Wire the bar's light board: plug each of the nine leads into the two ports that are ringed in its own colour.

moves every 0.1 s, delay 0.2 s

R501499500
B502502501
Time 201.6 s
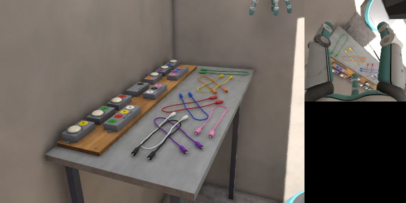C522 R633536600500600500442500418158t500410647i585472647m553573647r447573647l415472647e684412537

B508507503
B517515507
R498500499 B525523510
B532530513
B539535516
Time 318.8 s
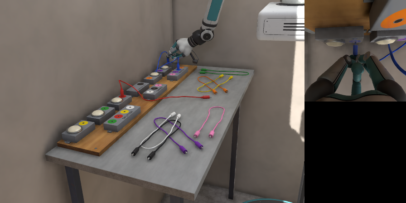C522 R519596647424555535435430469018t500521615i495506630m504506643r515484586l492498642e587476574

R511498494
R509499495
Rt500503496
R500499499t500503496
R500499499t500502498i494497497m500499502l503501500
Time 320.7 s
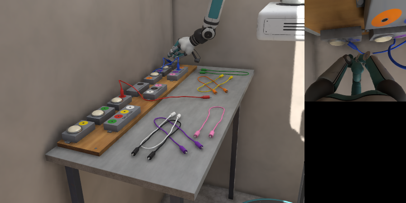C522 R523594645428557540433429479022t500520615i495505631m508511647r515483587l487495647e587471572

R502491498484530503500
R502491498484530504500t500503496
R502491499484530505500t500503495
R502492498484530507500
R502492499484529508500t500503496
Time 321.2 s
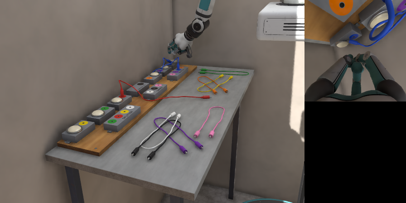C522 R524590645450567555440428535022t500521615i496505632m508511647r515484587l487495647e580460565

R502492500484528509500
R502492500484528511500t500503497
R503493499484528512500
R503492500484527513500t500503497
R503494500484524513500
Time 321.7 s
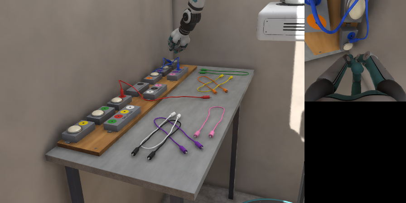C522 R525587645468578554482439577022t500520616i495505631m508511647r515483587l487495647e577455561

R504495500485522513500
R504494500485522514500t500503496
R504494499484523516500t500503495
R503494499483524517500
R503494500483524518500t500503496
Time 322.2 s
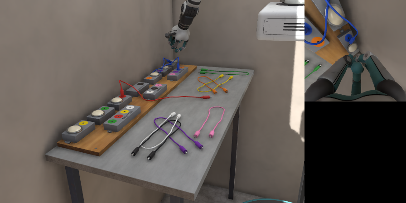C522 R527584645471585544532465588022t500521615i496505632m508511647r515483587l487495647e578453560

R503494500483523518500
R504494500483523519500t500503497
R504494499483523519500
R504495499483522519500t500503497
R504496499484520518500
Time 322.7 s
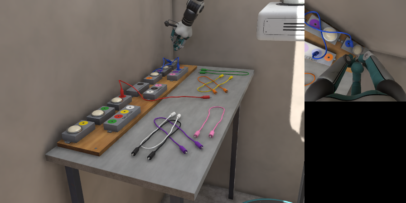C522 R527582645459585532572509569022t500520616i495505631m508511647r515483587l487495647e584453563

R504497499486518517500
R503498499489514514500t500503496
R503500499493510509500t500503495
R502501498496506505500
Rt500503496
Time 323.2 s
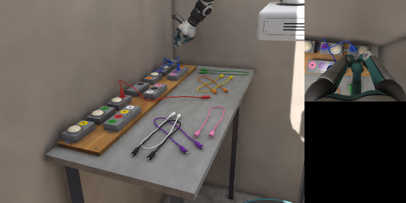C522 R529580645444578527582547533022t500521615i496505632m508511647r515483587l487495647e589454566

hold
Rt500503497
hold
Rt500503497
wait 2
Rt500503496
Rt500503495
hold
Rt500503496
R498499494
R495499485t500503497
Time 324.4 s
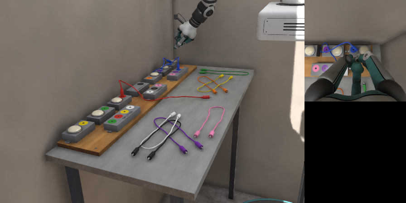C522 R529581644442576527581552527022t500520615i495505631m508511647r515483587l487495647e589454566

R490499475
R486498466t500503497
R487499469
R491499478
R496499489t500503496
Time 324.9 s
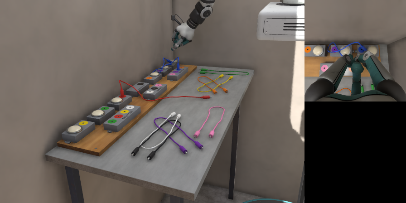C522 R524581633442576527581552527022t500520616i496505631m508511647r515483587l487495647e587450563

Rt500503495
hold
Rt500503496
hold
Rt500503497
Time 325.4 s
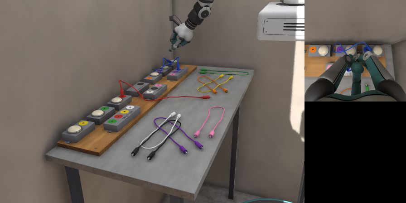C522 R522581630442576527581552527022t500520615i495505631m508511647r515483587l487495647e585449561

hold
Rt500503498
Rt500503497
hold
Rt500503495
hold
R501497500502497498500
R501494502506491494500
R501493503510484489500
R502495503513479485500t500503497
R502498503515476483500
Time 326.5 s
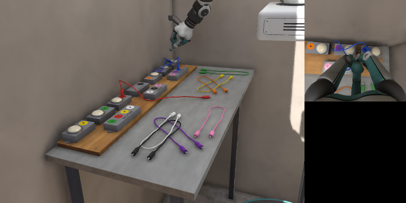C522 R522579631444578527581545537022t500520615i495505631m508511647r515483587l487495647e585448560

R502500503516475482500t500503497
R502500503516475482500
R502500502517475482500
R501500502517474483500t500503496
R502501502516474483500t500503495
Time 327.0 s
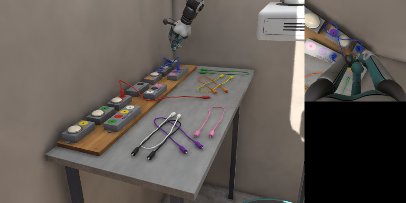C522 R524579633458587528563505577022t500521615i496505632m508511647r515483587l487495647e582447558

R502501503516474484500
R502501503517474484500t500503496
R502501502517474484500
R502501502516473485500t500503497
R503502503516473486500
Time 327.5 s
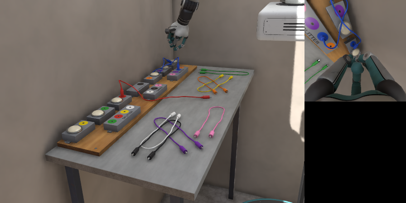C522 R524580635470587538516466593022t500520615i495505631m508511647r515483587l487495647e579447556

R504503503516472487500t500503497
R503502502513475488500
R503501502510478491500
R503501503509481493500t500503496
R503502503509480494500t500503495
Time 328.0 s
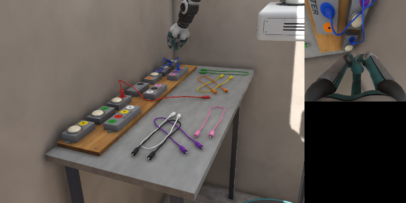C522 R525581637470584546463445575022t500521615i496505632m508511647r515483587l487495647e577448556

R503502504511475492500
R503502504513471491500t500503496
R503503504513469491500
R503503504512468492500t500503497
R503503505512468492500
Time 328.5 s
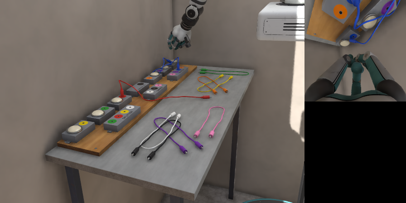C522 R526583639461579547429442539022t500520615i495505631m508511647r515483587l487495647e579449559

R503503505512468492500t500503498
R503504505511468492500t500503497
R502504505511468493500
R502504505511468492500t500503495
R502504505510468492500
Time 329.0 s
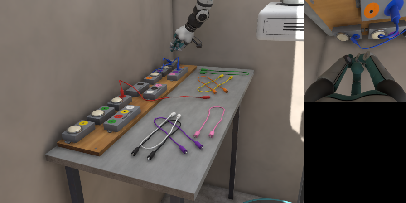C522 R526585642448577537415452479022t500521616i496505632m508511647r515483587l487495647e584454564

R502504505510468491500
R502506505510469490500
R501506505509472491500
R500506505507477492500t500503497
R498508504505485494500
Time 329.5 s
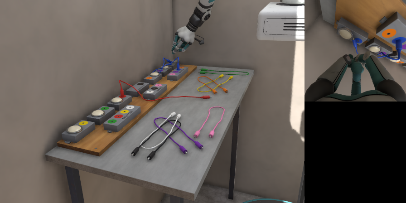C522 R527589645444581519437473428022t500520615i495505631m508511647r515483587l487495647e587461569

R497508503504491496500t500503497
hold
R500500499
Rt500503496
R501499499t500503495
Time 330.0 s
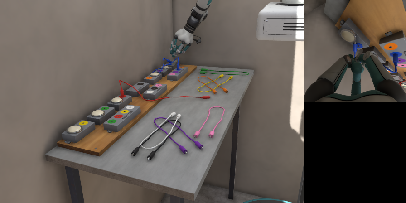C522 R526592647447584513451483414022t500521615i496505632m508511647r515483587l487495647e586468571

Rt500505493i489500488m504505500l494498500
hold
Ri489500488
Rt500504495i489500488
hold
Rt500504494
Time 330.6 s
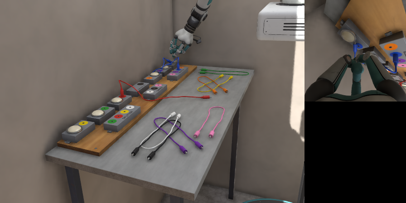C522 R526592647447584513451483414026t500521615i495505630m512516647r515483586l481494647e586468571

hold
Ri490500488
Ri490500488
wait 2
R500499499
R499501499
R496506499
R494509500
R492511501
R493512501
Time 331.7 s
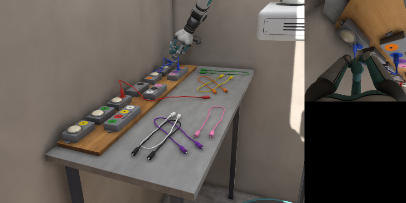C522 R525594647447584513451483414026t500521614i495506629m512516647r515483585l481493647e586469572

R493510501i489500488
R494508500
R496506499
R497505499i489500488
hold
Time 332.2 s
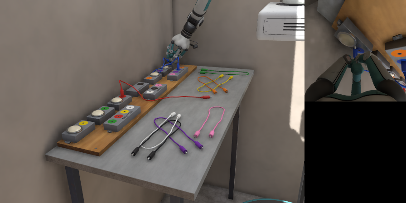C522 R521600648447584513451483414026t500521614i495506629m512516647r515483585l481493647e584476572

hold
hold
Rt500503497i491499491m495493500l508503500
Rm490487492l515505492
Rm490486490l516506490
Rm490487489l516506489
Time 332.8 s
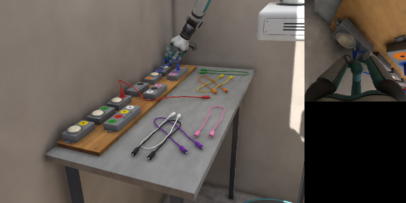C522 R520601648447584513451483414025t500521615i494505629m511515647r515483585l482494647e583478573

Rm489488489l515507489
Rm487489489l514509489
Rt500504496l513510489
Rl513510490
hold
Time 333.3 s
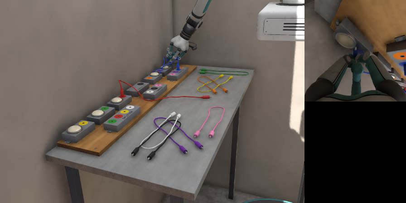C522 R520601648447584513451483414021t500521615i495505630m509508644r515483586l490494643e583478573

hold
R501490495
R502481489499502501500
R504477479496508502500
R505480468494514503500
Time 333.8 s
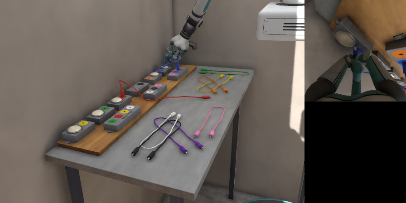C522 R520599647447584513451483415021t500521615i495505631m509508644r515484586l490495643e583476572

R506484462493519502500
R506489459493522501500
R506493459493523500500
R507495459494523499500
R507497459494523497500
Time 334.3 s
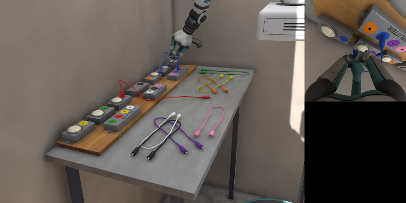C522 R523591630449584521428472436021t500521616i495505630m509508644r515483586l490495643e582457565

R507498458493522495500
R506499458493522494500
R507500459493521494500
R508502458492521493500
R507503460492520493500
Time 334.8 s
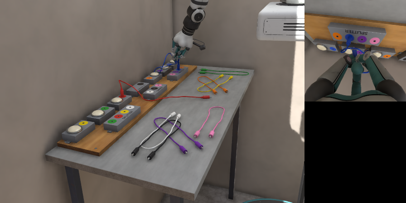C522 R526590609466590528407473474020t500521615i495505631m508507643r515483586l490497643e577445553

R506504467493517495500t500503496
R505504474493513496500
R504503481494508497500
hold
R501500497499501500500
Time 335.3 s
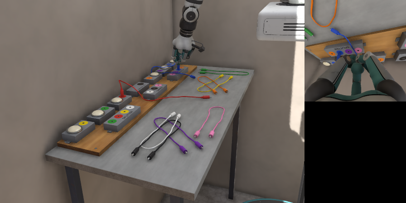C522 R529592592483595525402481507018t500521615i494506629m504505641r515483585l493498641e571440545

Rt500503496
hold
Ri495497498m496496498l505502498
Ri492498493m504506505l493497505
Rt500503497m504506505
hold
Rt500504496
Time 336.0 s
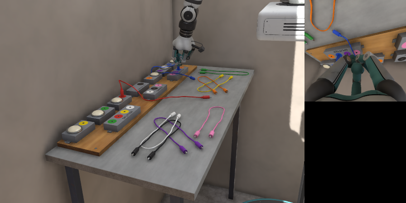C522 R530592591484596523402482509019t500521614i495506630m505507643r515483586l492497643e570440544

hold
hold
Rt500503494
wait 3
Rt500504496
hold
Rt500504496
R501499500t500504496
hold
Rt500503495
Rt500503494
hold
R503496498
R506485494501499500500t500504496
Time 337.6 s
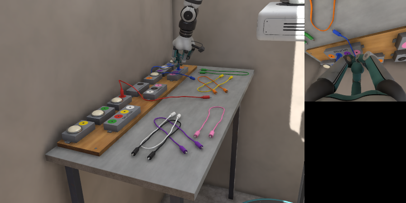C522 R530592591484596523402482509022t500521614i495505631m508511646r515483586l487495646e570440544

R508474491501496498500
R508470492502487494500t500504496
R506476496502480489500
R503487503500477486500
R499497508498476486500t500503495
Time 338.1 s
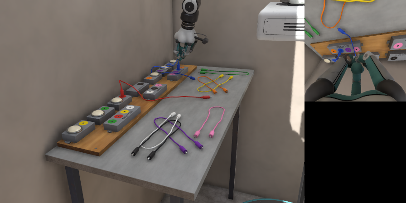C522 R533582588487596524401488496022t500521615i495505631m508511646r515483586l487495646e574433539

R497505511496476487500t500503494
R497509512494476488500t500503495
R497512514492476490500
R496516515491477492500
R495521515490480494500t500504496
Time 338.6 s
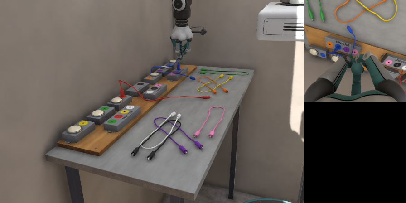C522 R532583592502599514412508454022t500521614i495505631m508511646r515483586l487495646e572436541

R495524513491484495500t500504496
R497523510495490497500t500504496
R499519506498496499500
R500510502499499500500t500503495
Rt500503494
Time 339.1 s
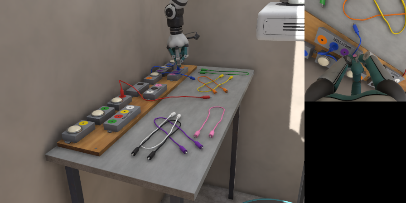C522 R530595599509600502429507430022t500521615i496505631m508511646r515483586l487495646e567451550

Rt500503495
hold
hold
Rt500504496
Rt500504496
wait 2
Rt500503495
Rt500503494
R503497500500499501500t500503495
R508493501499496502500
R514490502498492504500
